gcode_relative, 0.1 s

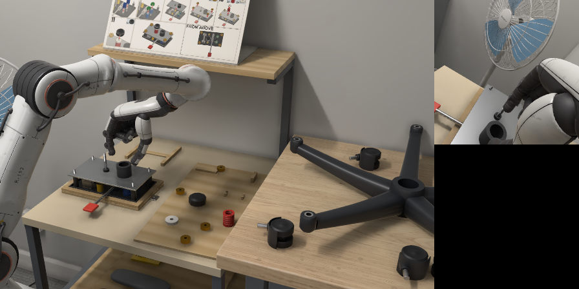R 563 5 124, -14 21 -97, -8 97 23, 30, tips 21 30 176, 21 102 177, 9 61 105, -14 57 94, -31 56 84. Base. Camera -494 -786 785, 81 39 -44, 43 -90 1

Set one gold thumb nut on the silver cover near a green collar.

G91 G1 X0.0 Y-0.1 Z3.3 A0.0 B0.0 C0.0 S29.4
